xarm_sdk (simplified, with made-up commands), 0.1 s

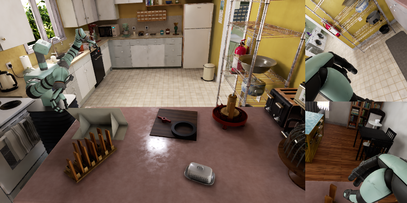R 502 -674 397, 43 -26 -86, -53 -85 0, 15, tips 13 25 104, 20 53 105, 5 53 105. L 358 349 456, 0 0 -100, -96 -29 0, 39, tips 13 -4 105, 13 -75 105, 5 -36 62. Base. Camera 1020 -1468 879, -5 87 -50, 100 3 -5
right.set_servo_cartesian([501.6, -674.1, 396.8, -179.7, -30.2, -32.1])
right.set_gripper_position(160)
right.move_thumb(12.8, 25.4, 104.2)
right.move_index(20.0, 53.2, 105.0)
right.move_middle(4.9, 53.1, 105.1)
left.set_servo_cartesian([358.0, 349.2, 455.6, 179.8, 0.1, -73.0])
left.set_gripper_position(410)
left.move_thumb(13.1, -4.1, 104.6)
left.move_index(12.6, -74.7, 105.2)
left.move_middle(5.2, -36.4, 62.1)
base.move(0.0, 0.0, 0.0)

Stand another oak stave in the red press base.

right.set_servo_cartesian([495.3, -679.5, 346.6, -179.6, -29.6, -33.2])
right.move_thumb(12.9, 25.3, 104.2)
right.move_index(20.2, 53.6, 105.2)
right.move_middle(4.9, 53.0, 105.1)
left.set_servo_cartesian([358.6, 349.3, 455.5, 179.8, 0.0, -73.0])
left.move_thumb(13.1, -4.2, 104.6)
left.move_index(12.7, -75.1, 105.2)
left.move_middle(5.2, -36.6, 61.9)
